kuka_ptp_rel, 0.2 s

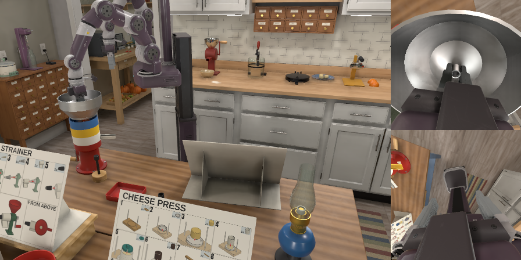R joints -34 -1 10 133 0 38 33, 281 -36 1222, 0 0 -100, 0 -100 0, 94. L joints 27 23 30 95 -1 33 -1, 410 374 1101, -2 -1 -100, 43 -90 0, 21. Torso joints 903. Base. Camera 109 1822 1588, -16 -90 -40, -98 18 -1

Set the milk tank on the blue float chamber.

R: PTP_REL {A1 -0.03, A2 0.00, A3 -0.04, A4 -0.04, A5 -0.01, A6 0.08, A7 0.04}
L: PTP_REL {A1 -0.02, A2 0.19, A3 0.08, A4 -0.07, A5 0.00, A6 -0.19, A7 0.01}
L: GRIP(0.0)
